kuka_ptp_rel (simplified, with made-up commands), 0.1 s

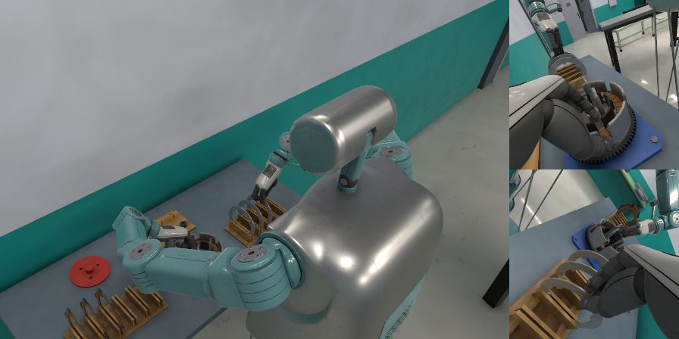R joints 71 58 -92 92 113 -48 -80, 436 -246 127, 14 0 -99, -7 100 -1, 0, tips 15 37 125, 22 53 126, 4 52 126. L joints 62 18 -80 44 120 -78 -75, 435 89 84, -41 -9 -91, 7 99 -13, 20, tips 17 -23 124, 15 -71 126, 7 -44 67. Torso joints 418. Base. Camera -261 653 1142, 50 -61 -62, -72 -69 9

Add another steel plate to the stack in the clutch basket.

R: SET_thumb({thumb_x 0.9, thumb_y 13.0, thumb_z -5.7})
R: SET_index({index_x -0.9, index_y -8.5, index_z -4.9})
R: SET_middle({middle_x -0.1, middle_y -3.8, middle_z -2.7})
L: SET_index({index_x 0.0, index_y 0.6, index_z -1.0})
L: SET_middle({middle_x 0.0, middle_y -1.2, middle_z 0.9})
